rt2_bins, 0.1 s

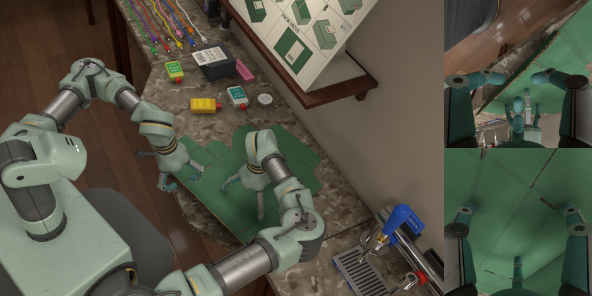R 546 -67 14, 0 0 -100, -100 -2 0, 142, tips 0 -83 146, 72 42 146, -72 41 146. L 408 82 75, 18 -19 -97, 43 90 -9, 48, tips 0 32 133, 27 -16 132, -28 -16 132. Base. Camera -51 -444 1075, 48 41 -77, 71 -70 7

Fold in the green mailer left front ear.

0 128 128 128 128 128 128 14 128 128 128 128 128 128 129 128 128 124 131 129 116 135 132 169 128 128 128 128 128 128 128 128 128 128 128 128
